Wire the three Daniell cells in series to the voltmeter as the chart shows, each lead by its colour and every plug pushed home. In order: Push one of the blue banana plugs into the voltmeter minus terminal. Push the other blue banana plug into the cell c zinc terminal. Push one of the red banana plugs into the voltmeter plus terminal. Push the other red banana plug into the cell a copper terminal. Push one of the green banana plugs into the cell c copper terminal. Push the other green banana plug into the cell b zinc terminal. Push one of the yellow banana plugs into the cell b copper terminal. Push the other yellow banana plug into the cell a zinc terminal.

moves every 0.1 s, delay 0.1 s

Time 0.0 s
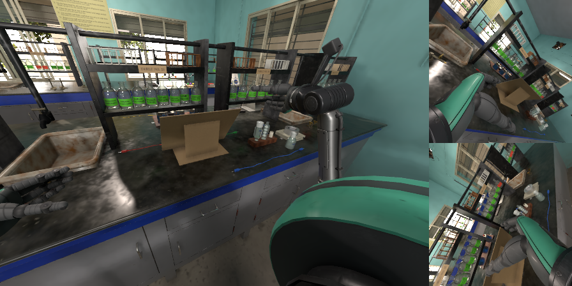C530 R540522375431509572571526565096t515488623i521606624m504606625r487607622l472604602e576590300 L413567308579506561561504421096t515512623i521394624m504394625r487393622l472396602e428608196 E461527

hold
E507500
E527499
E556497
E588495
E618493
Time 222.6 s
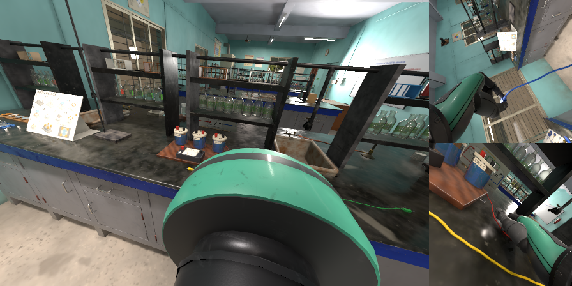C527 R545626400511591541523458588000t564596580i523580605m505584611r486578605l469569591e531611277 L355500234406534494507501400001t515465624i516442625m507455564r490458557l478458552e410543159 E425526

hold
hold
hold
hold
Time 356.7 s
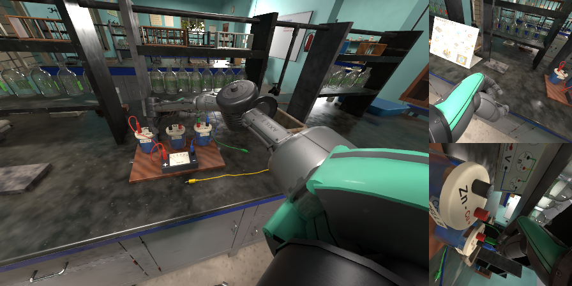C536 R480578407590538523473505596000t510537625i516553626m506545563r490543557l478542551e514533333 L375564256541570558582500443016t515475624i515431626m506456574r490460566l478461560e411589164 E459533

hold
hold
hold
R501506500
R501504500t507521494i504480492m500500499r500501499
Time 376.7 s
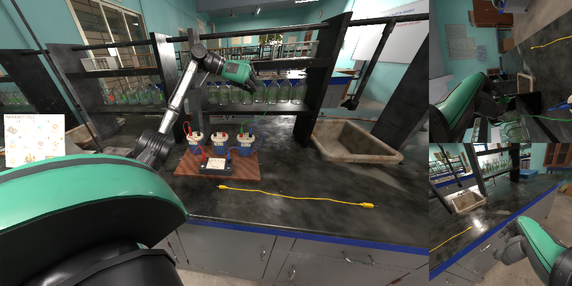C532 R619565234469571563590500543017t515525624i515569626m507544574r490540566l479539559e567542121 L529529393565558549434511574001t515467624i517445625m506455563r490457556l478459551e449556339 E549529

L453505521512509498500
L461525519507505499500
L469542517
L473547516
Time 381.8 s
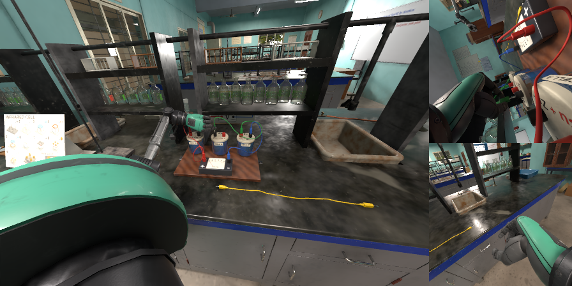C532 R619565234470571563590500543017t515525624i515569626m507544574r490540566l479539559e567542121 L492578414578534552443503582002t515467624i516444626m507455564r490457557l479458552e438573330 E549529

L500500500t502491498i502511496
Lm500500499
Lr500500499l500500499
Li502510496
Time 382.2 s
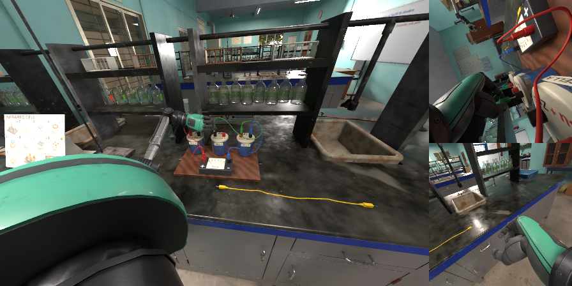C532 R619565234470571564590500543017t515525624i515569626m507544574r490540566l479539559e567542121 L492578414578535552443503582002t515467624i516445626m507455564r490457557l479458552e438573330 E549529

hold
hold
Lt502492498i501508498
Lt502490497i501509497
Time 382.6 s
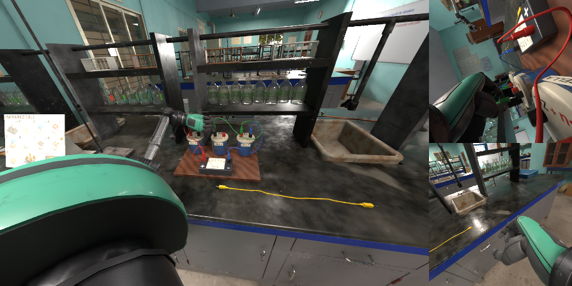C532 R619565234470571564590500543017t515525624i515569626m507544574r490540566l479539559e567542121 L492578414578535552443503582002t515467624i517445625m507455563r490457556l478458551e438573330 E549529

L500499500t502488496i501512495
L500497500t502487496i502514495
L501496500t502488497i502512496
L501499500t502493498i501507498
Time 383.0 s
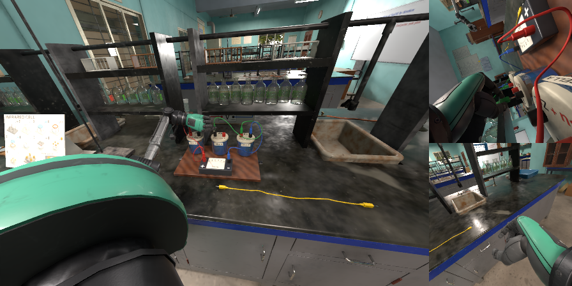C532 R619565234470571563590500543017t515525624i515569626m507544574r490540566l479539559e567542121 L492578414578535552443503582002t515467624i516445625m507455563r490457556l478458551e438573330 E549529

L501503499
L501505499m500500501l500500501
L501504500r500500501
Lt502491498i502509497
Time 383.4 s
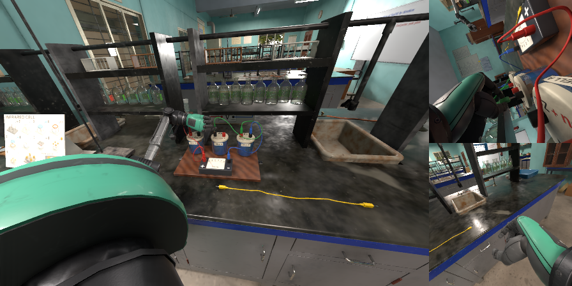C532 R619565234470571564590500543017t515525624i515569626m507544574r490540566l479539559e567542121 L492578414578535552443503582002t515467624i516445626m507455563r490457556l478458551e438573330 E549529

L500500500t503490497i502510496
Lt503489497i502511496m500500499r499500499l500500499
L500500501
hold
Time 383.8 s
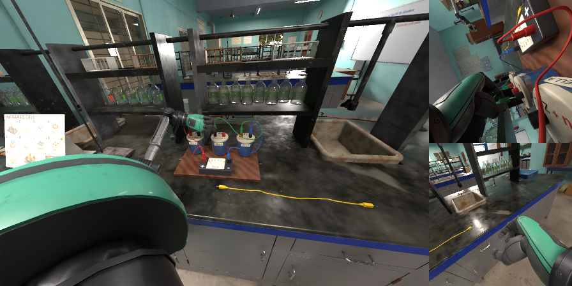C532 R619565234470571564590500543017t515525624i515569626m507544574r490540566l479539559e567542121 L492578414578535552443503582002t515467624i517445626m507455564r490457557l478458552e438573330 E549529

hold
hold
Lt503493498i501507497
L500498500
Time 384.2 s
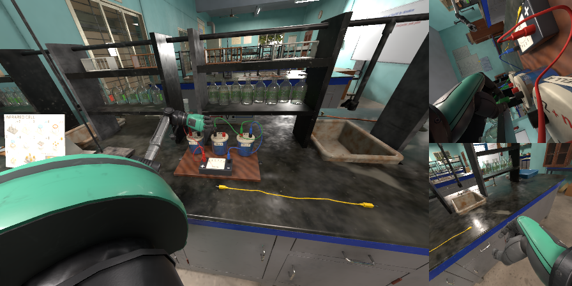C532 R619565234470571564590500543017t515525624i515569626m507544574r490540566l479539559e567542121 L492578414578535552443503582002t515467624i517445626m507455563r489457556l478458551e438573330 E549529

L500496500500500499500i501508497l501500501
L500497501500500496500t502493498i501507498
L500499501499500493500m500500501r500500501
L500502501499500494500t500493498
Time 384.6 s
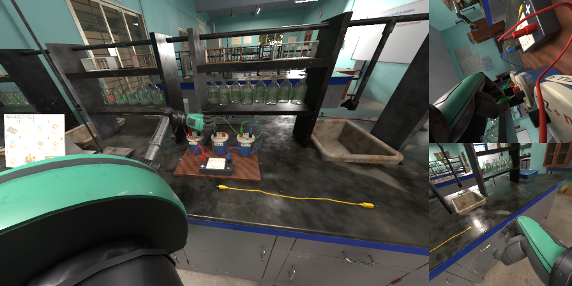C532 R619565234470571563590500543017t515525624i515569626m507544574r490540566l479539559e567542121 L492577414579532552444505582002t517467624i516444625m507455563r489457556l478458551e438573330 E549529

L500504501500500496500
L501505500
L501505500
L500504500t502492498i501508497
